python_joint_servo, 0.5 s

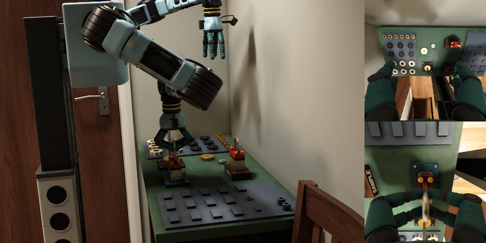R joints 56 17 -99 116 52 -88 -78, 255 12 901, 0 0 -100, -100 0 0, 3, tips 19 -9 107, 19 10 108, -19 9 107, -19 -9 107. L joints 110 55 -94 108 -75 98 -36, 442 216 1193, 0 0 -100, 0 -100 0, 112, tips 19 66 131, 19 -66 131, -19 -66 131, -19 66 131. Torso joints 814. Base. Camera 99 -1387 1305, 13 97 -21, 99 -14 -5
right.servo_j([0.982, 0.305, -1.726, 2.026, 0.916, -1.538, -1.365])
right.gripper.move(0.003)
right.move_thumb(0.019, -0.009, 0.107)
right.move_index(0.019, 0.010, 0.108)
right.move_middle(-0.019, 0.009, 0.107)
right.move_ring(-0.019, -0.009, 0.107)
left.servo_j([1.926, 0.952, -1.641, 1.888, -1.306, 1.714, -0.622])
left.gripper.move(0.112)
left.move_thumb(0.019, 0.066, 0.131)
left.move_index(0.019, -0.066, 0.131)
left.move_middle(-0.019, -0.066, 0.131)
left.move_ring(-0.019, 0.066, 0.131)
torso.move(0.814)
base.move(0.000, 0.000, 0.000)

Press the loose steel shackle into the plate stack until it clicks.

right.servo_j([0.980, 0.305, -1.729, 2.021, 0.913, -1.533, -1.368])
right.gripper.move(0.000)
right.move_thumb(0.019, 0.001, 0.100)
right.move_index(0.019, -0.007, 0.094)
right.move_middle(-0.019, -0.007, 0.091)
right.move_ring(-0.019, 0.007, 0.093)
left.servo_j([1.926, 0.951, -1.641, 1.887, -1.306, 1.714, -0.623])
